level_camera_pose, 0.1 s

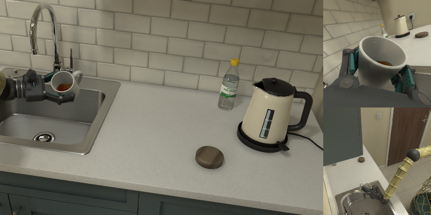R -279 612 1063, 92 7 38, 27 60 -75, 76. Camera 736, 4 53 84, 100 -8 0
R430653516592507538527560425076

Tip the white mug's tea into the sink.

R426653520592501540527571435066
